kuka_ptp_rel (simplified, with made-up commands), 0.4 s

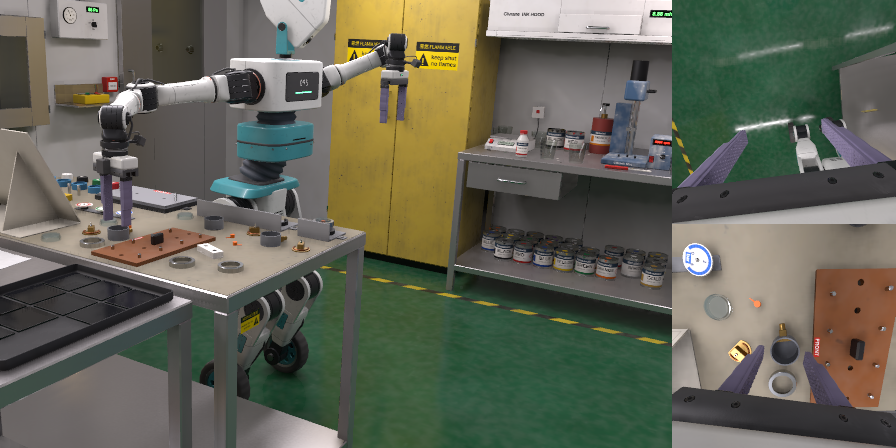R joints 101 116 -103 62 -93 85 -135, 94 -779 54, 0 0 -100, 99 -14 0, 68. L joints 125 51 -101 113 -64 97 -119, 382 219 272, 0 0 -100, 0 -100 0, 128. Torso joints 365. Base. Camera 1422 -1969 512, -48 84 -25, 86 50 5

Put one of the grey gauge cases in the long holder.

R: PTP_REL {A1 0.49, A2 -0.10, A3 -2.18, A4 0.00, A5 0.62, A6 -1.62, A7 0.23}
